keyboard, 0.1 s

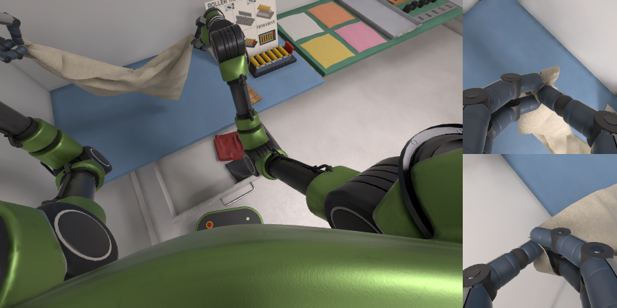R -120 386 615, -55 62 56, -16 58 -80, 0, tips 0 -4 142, 12 0 144, -12 2 145. L -522 274 417, -33 71 61, 50 -42 76, 0, tips 0 6 141, 12 -6 144, -12 -6 144. Base. Head -9 66. Camera 1544, 0 91 41, 100 0 0

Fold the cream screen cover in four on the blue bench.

R> d3 r12 w1 i1 l1 L> a6 f11 s3 k1
